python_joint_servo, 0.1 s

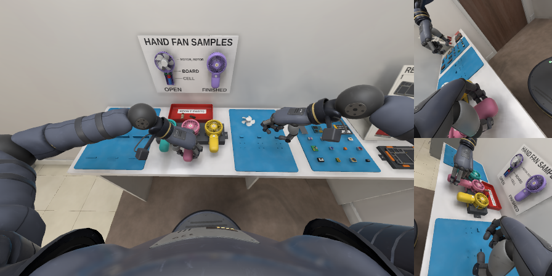R joints 100 85 -101 131 94 -52 -7, 400 -250 124, 0 0 -100, 61 79 0, 15, tips 17 26 107, 17 68 108, 7 43 74, -10 40 66, -21 39 60. L joints 68 48 -81 123 87 -57 -27, 380 61 50, 6 -1 -100, 10 99 -1, 31, tips 16 -24 124, 24 -70 125, 6 -69 125, -10 -43 55, -22 -42 51. Torso joints 622. Base. Head -2 55. Camera 122 -2 523, 57 -2 -82, -4 -100 0
right.servo_j([1.737, 1.478, -1.755, 2.288, 1.648, -0.908, -0.130])
right.gripper.move(0.015)
right.move_thumb(0.017, 0.026, 0.107)
right.move_index(0.017, 0.068, 0.108)
right.move_middle(0.007, 0.043, 0.074)
right.move_ring(-0.010, 0.040, 0.066)
right.move_little(-0.021, 0.039, 0.060)
left.servo_j([1.194, 0.839, -1.407, 2.153, 1.520, -0.989, -0.466])
left.gripper.move(0.031)
left.move_thumb(0.016, -0.024, 0.124)
left.move_index(0.024, -0.070, 0.125)
left.move_middle(0.006, -0.069, 0.125)
left.move_ring(-0.010, -0.043, 0.055)
left.move_little(-0.022, -0.042, 0.051)
torso.move(0.622)
base.move(0.000, 0.000, 0.000)
head.move(-0.035, 0.959)

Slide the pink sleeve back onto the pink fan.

right.servo_j([1.737, 1.478, -1.756, 2.288, 1.649, -0.908, -0.131])
right.move_thumb(0.017, 0.025, 0.107)
right.move_middle(0.006, 0.044, 0.074)
left.servo_j([1.201, 0.809, -1.395, 2.076, 1.603, -1.020, -0.513])
left.gripper.move(0.016)
left.move_thumb(0.019, -0.063, 0.107)
left.move_index(0.022, -0.050, 0.118)
left.move_middle(0.005, -0.050, 0.117)
left.move_ring(-0.010, -0.043, 0.056)
head.move(-0.033, 0.958)
